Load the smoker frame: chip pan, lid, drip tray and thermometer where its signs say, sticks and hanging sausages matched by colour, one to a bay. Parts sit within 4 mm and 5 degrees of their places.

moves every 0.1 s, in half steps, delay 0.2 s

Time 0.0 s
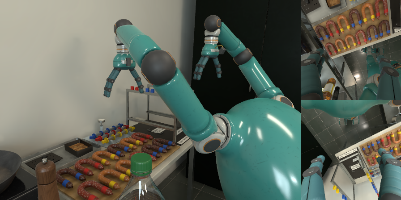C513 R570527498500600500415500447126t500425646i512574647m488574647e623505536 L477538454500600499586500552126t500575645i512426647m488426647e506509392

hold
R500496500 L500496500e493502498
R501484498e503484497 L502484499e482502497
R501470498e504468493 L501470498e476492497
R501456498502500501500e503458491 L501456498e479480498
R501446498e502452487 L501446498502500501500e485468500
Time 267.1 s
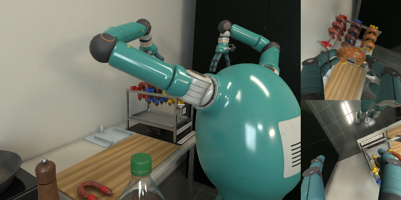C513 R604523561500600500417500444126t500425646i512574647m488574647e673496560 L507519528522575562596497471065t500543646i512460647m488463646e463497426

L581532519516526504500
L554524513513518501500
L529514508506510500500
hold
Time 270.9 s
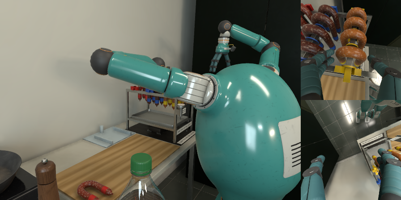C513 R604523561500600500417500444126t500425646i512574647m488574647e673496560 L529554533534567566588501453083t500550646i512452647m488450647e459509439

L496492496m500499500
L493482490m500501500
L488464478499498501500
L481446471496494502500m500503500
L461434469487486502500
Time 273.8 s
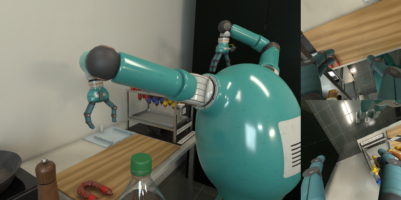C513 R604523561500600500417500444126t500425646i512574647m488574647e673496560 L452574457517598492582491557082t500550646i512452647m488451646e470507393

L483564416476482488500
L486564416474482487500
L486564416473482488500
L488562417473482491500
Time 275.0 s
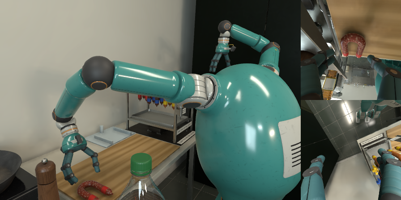C513 R604523561500600500417500444126t500425646i512574647m488574647e673496560 L446605415543581461559507581082t500550646i512452647m488451646e465514397

L501508499
L504518498
L507532498499498501500
L507540498
L504540498
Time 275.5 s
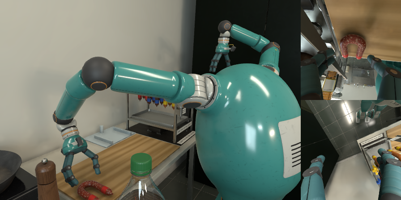C513 R604523561500600500417500444126t500425646i512574647m488574647e672496560 L446607414543581461558508581082t500550646i512452647m488451646e465515397

L503534497
L503524500
L501514499
L500508500
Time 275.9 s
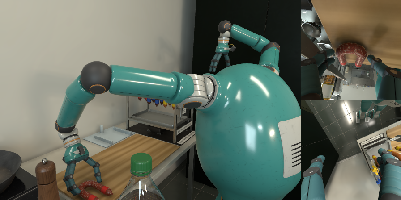C513 R604523561500600500417500444126t500425646i512574647m488574647e672496560 L448615414543581461558508581082t500550646i512452647m488451646e463518400

hold
hold
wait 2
Lt500495500i500505500m500506500
hold
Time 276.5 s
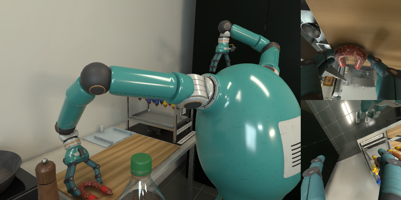C513 R604523561500600500417500444126t500425646i512574647m488574647e673496560 L448617414544581461558507581081t500550645i512452647m488451646e463519400

L499502499
Li500505500m500505500
Lt500501500i500505500m500505500
Li500500499m500501500
Lt500492500i500504500m500504500
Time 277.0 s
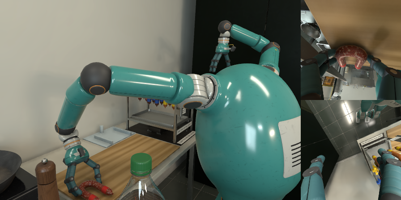C513 R604523561500600500417500444126t500425646i512574647m488574647e673496560 L448617414544581461558507581074t500548645i512456647m488457646e463519400

L500502500t500484499i500508499m500509499
Lt500479498i500513499m500513499
Lt500482499i500513499
L499500499502502504500t500480498i500517498m500516498
L497496500504502507500i500517498
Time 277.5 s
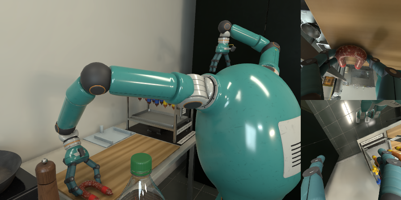C513 R604523561500600500417500444126t500425646i512574647m488574647e672496560 L448617414544581461558508581070t500545645i512458646m488459646e463519400

L494490503509500514500
L492480506515500522500
L489474509519500529500
L485472510521500531500
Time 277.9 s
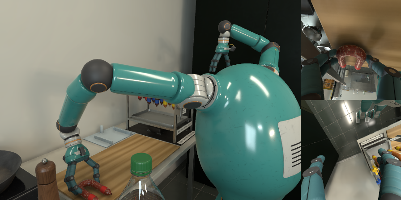C513 R604523561500600500417500444126t500425646i512574647m488574647e672496560 L447615415537586465558508581066t500544645i512460647m488461646e464516397

L479474513524500530500
L476476516524500530500
L474476519522500532500
L469478521521500531500
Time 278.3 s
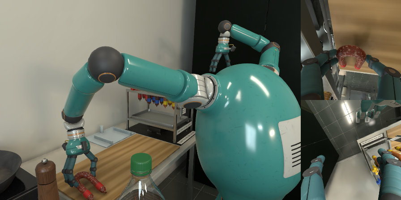C513 R604523561500600500417500444126t500425646i512574647m488574647e673496560 L442610417515597480556508583066t500543645i512460647m488462646e472508388

L467466526521506525500
L466444536520516514500e525492477
L469424548519522507500e521498478
L480416556519526504500
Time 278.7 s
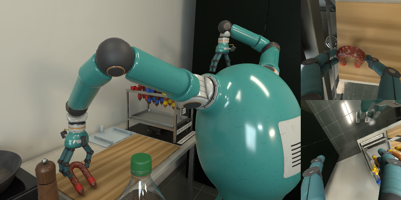C513 R604523561500600500417500444126t500425646i512574647m488574647e672496560 L435603423495600495557507582065t500543645i512460647m488463646e479503382

L493414565517528502500
L504420572517528502500
L512428577517528502500
L518432583517530502500
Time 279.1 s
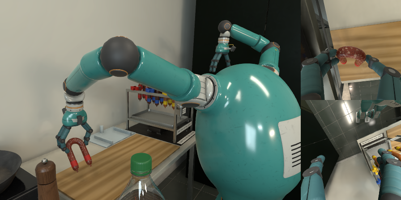C513 R604523561500600500417500444126t500425646i512574647m488574647e672496560 L432585437492599510572499569065t500543645i512460647m488463646e483502378

L522436584519530504500
L527440586519528504500
L529444588517528502500
L531448587517530502500
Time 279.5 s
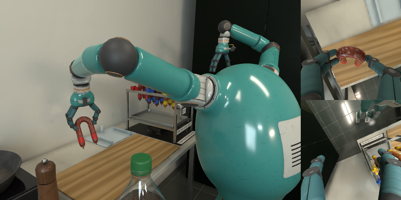C513 R604523561500600500417500444126t500425646i512574647m488574647e672496560 L436570455493597525586493551065t500543645i512460647m488463646e482503379

L532448588517530502500m500510499
L535448588519528504500
L537448589519528504500
L538450588517528502500
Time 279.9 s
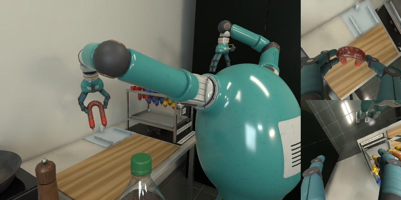C513 R604523561500600500417500444126t500425646i512574647m488574647e672496560 L443558474498593538595490530065t500543645i512460647m488463646e477504384

L538452588517530502500
L539452589519530504500
L541452588519528504500
L541454588517528502500
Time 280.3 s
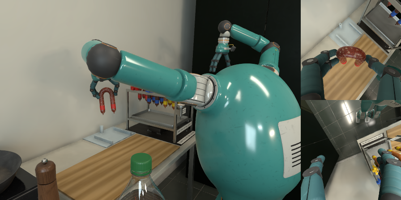C513 R604523561500600500417500444126t500425646i512574647m488574647e672496560 L451547494506587549599490507065t500543645i512460647m488463646e470505393

L539454589517530502500e475500564
L539454589519530504500e478498567
L541454591519530504500e482496568
L541458591520530502500
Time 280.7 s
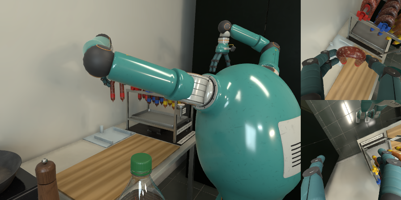C513 R604523561500600500417500444126t500425646i512574647m488574647e672496560 L460537513516580558598493484065t500543645i512460647m488463646e464506406

L539460592520530502500
L541464594519530504500
L541466594516526504500
L542472595511520502500
